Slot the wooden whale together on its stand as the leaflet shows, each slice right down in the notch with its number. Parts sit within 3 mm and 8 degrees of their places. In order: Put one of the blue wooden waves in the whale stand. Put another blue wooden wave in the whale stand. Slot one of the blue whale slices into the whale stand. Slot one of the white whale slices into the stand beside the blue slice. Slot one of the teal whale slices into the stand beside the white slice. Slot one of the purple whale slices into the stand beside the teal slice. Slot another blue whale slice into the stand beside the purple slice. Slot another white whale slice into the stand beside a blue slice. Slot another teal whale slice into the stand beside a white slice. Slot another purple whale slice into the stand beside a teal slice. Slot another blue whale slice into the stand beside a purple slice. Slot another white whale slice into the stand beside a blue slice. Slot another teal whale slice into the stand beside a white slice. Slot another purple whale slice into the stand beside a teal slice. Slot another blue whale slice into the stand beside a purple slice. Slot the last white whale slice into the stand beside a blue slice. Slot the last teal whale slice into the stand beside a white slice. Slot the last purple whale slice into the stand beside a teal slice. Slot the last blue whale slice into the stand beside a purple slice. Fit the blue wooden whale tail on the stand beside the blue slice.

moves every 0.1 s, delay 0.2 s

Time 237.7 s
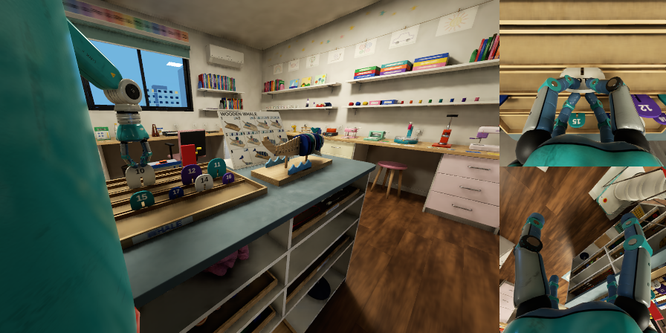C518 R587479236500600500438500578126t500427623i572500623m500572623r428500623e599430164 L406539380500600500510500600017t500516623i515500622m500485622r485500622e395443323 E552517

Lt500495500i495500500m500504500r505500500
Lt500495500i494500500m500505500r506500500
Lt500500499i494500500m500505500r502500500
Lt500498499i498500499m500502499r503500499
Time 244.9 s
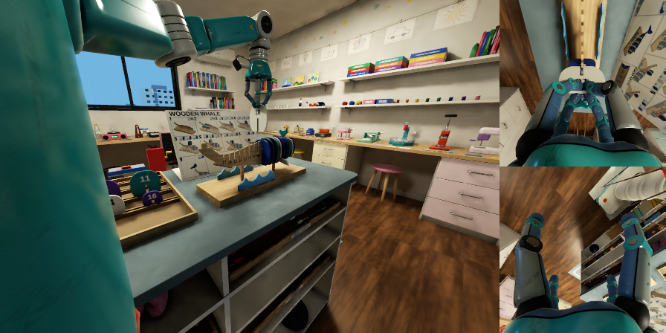C518 R587479236500600500438500578126t500427623i572500623m500572623r428500623e598430164 L503495402500600500400500505006t500509622i509500622m500490622r490500623e453464354 E552517

L499521499i477501484m498522485r524501484
L499522499i477501484m498522485r524501484
L499520499i477501484m498522485r524501484
L499516500i477501484m498522485r524501484
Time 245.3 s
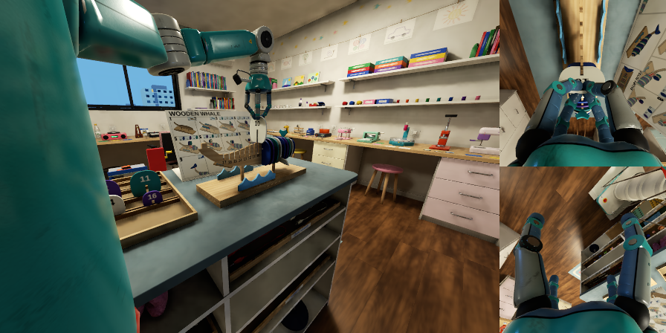C518 R587479236500600500438500578126t500427623i572500623m500572623r428500623e598430164 L503505401499600502400499506006t500509622i509500622m500490622r490500623e449469355 E552517

L499509500i477501484m498522485r524501484
L499504499i477501484m498522485r524501484
Li477501484m498522485r524501484
L500498499i477501484m498522485r524501484
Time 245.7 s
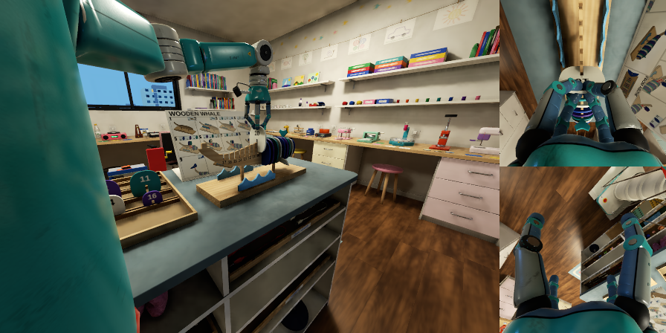C518 R587479236500600500438500578126t500427623i572500623m500572623r428500623e598430164 L503512402499600502400499506006t500509622i509500622m500490622r490500623e448471355 E552517

Li477501484m498522485r524501484
Li477501484m498522485r524501484
Li477501484m498522485r524501484
Li477501484m498522485r524501484
Li477501484m498522485r524501484
L500499500i477501484m498522485r524501484
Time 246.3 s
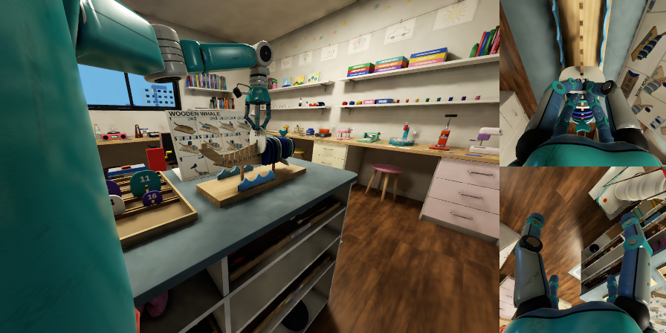C518 R587479236500600500438500578126t500427623i572500623m500572623r428500623e598430164 L503512401499600502400499506006t500509622i509500622m500490622r490500623e449471355 E552517

L500500500i477501483m498522485r524502484
L499503500i477502484m498522485r524502484
L499506500i477502484m498522485r524502484
L499512500i477502484m498522485r524502484
L499517499i477502484m498522485r524502484
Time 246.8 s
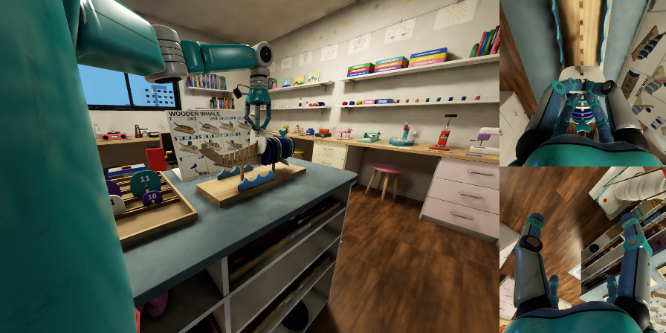C518 R587479236500600500438500578126t500427623i572500623m500572623r428500623e598430164 L503513402499600502400499506006t500509622i509500622m500490622r490500623e449472355 E552517

L499518499t499484490i477502484m498522485r524502484
L499515499t499484490i477502484m498522485r524502484
L499509499t499484490i477502484m498522485r524502484
L500502500500499500500t499484490i477502484m498522485r524502484
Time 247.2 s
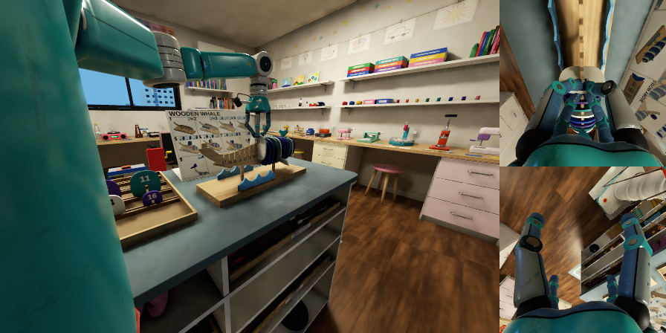C518 R587479236500600500438500578126t500427623i572500623m500572623r428500623e598430164 L503521402499600502400499506006t500509622i509500622m500490622r490500623e447475355 E552517

Li477502483m498522485r524502483
Li477502483m498522485r524502483
Lt499487492i481501487m498518488r520501487
Lt500495497i492501496m499507496r508501496
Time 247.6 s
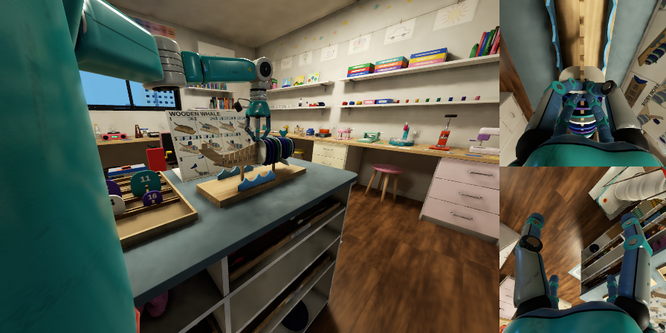C518 R587479236500600500438500578126t500427623i572500623m500572623r428500623e598430164 L503522402499600502400499505006t500509622i509500622m500490622r490500623e448475355 E552517

Lt500501500i501500500m500499500r499500500
Lt500502500i502500500m500498500r498500500
Lt500503500i503500500m500497501r497500500
Lt500504500i504500500m500496500r497500500
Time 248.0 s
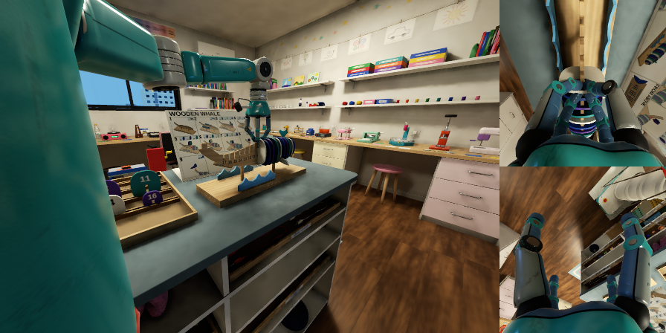C518 R587479236500600500438500578126t500427623i572500623m500572623r428500623e599430164 L503522402499600502400499505009t500511623i511500623m500489622r488500623e448475355 E552517

L499498499t500507500i507500500m500492500r493500500
Lt500507500i507500500
Lt500504500i505500500m500496501r496500500
Li502500500m500497501r497500500
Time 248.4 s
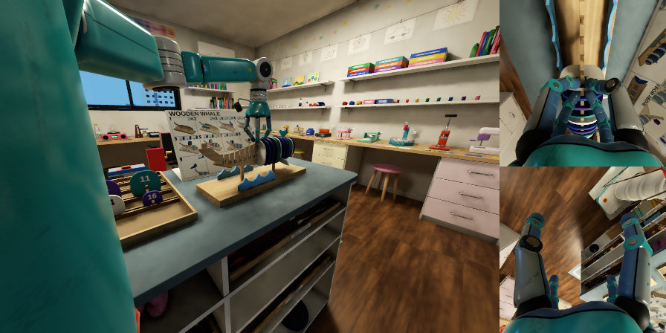C518 R587479236500600500438500578126t500427623i572500623m500572623r428500623e598430164 L503522402499600502400499505020t500517623i516500623m500483622r484500623e448475355 E552517

hold
Lm500497501
Lm500497502r497500501
L500498500m500496502
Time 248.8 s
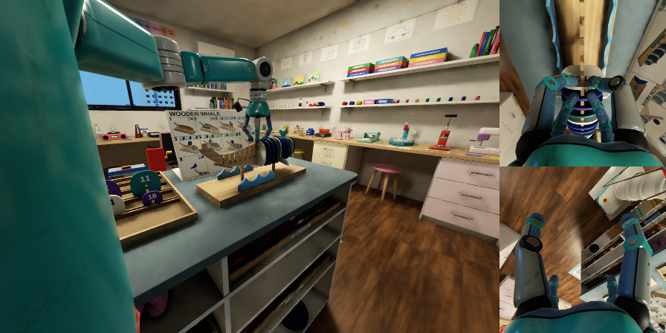C518 R587479236500600500438500578126t500427623i572500623m500572623r428500623e598430164 L503522401499600502400499505024t500519623i519500623m500482622r482500622e448475355 E552517

L500497500
L498489499
L494481498500501500500r497500501
L479481491500509500500m500499500r499500500
